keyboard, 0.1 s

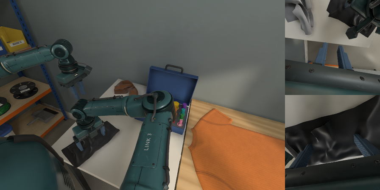R -207 591 365, 0 100 0, 70 0 72, 104. L -269 420 493, 8 100 -3, -45 1 -89, 26. Base. Camera 605, 3 64 77, 100 -5 0

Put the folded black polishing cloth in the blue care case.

R> r5
